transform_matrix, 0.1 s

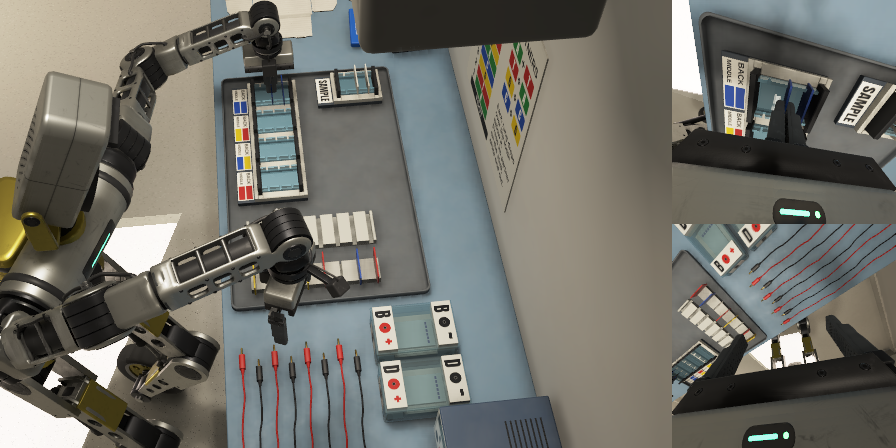R 490 -44 332, 0 0 -100, 0 -100 0, 110. L 202 634 63, 0 0 -100, 92 39 0, 2. Base. Camera 748 -671 1559, -16 54 -83, 96 29 0
right matrix: 1.000 0.000 0.001 0.490 0.000 -1.000 0.000 -0.044 0.001 0.000 -1.000 0.332; gripper: 0.110
left matrix: -0.394 0.919 0.004 0.202 0.919 0.394 0.002 0.634 0.001 0.004 -1.000 0.063; gripper: 0.002
base: 0.000 0.000 0.000

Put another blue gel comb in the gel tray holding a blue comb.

left matrix: -0.394 0.919 0.005 0.202 0.919 0.394 0.002 0.634 0.000 0.005 -1.000 0.058; gripper: 0.000
